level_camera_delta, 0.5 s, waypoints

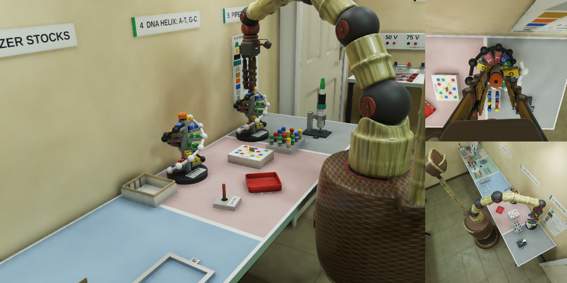R 149 356 1641, 0 100 0, 52 0 86, 38. Base. Camera 603, -2 35 94, 100 5 0

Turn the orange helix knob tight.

R500499500500502501482
